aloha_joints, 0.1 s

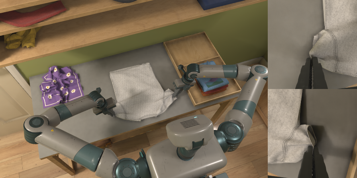R joints 79 57 -91 123 -94 70 -116, 492 -213 831, 0 28 -96, 2 -96 -28, 3. L joints 104 52 -124 123 92 -52 66, 493 213 831, -1 -28 -96, 2 -96 28, 4. Torso joints 651. Base. Camera -108 260 2191, 47 -15 -87, -31 -95 -1
[1.815, 0.907, -2.157, 2.142, 1.613, -0.903, 1.160, 0.03, 1.387, 0.989, -1.594, 2.150, -1.643, 1.222, -2.018, 0.02, 0.651, 0.000, 0.000, 0.000]

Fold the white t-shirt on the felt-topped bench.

[1.816, 0.921, -2.158, 2.138, 1.619, -0.908, 1.141, 0.04, 1.385, 1.003, -1.592, 2.143, -1.636, 1.221, -2.040, 0.00, 0.651, 0.000, 0.000, 0.000]
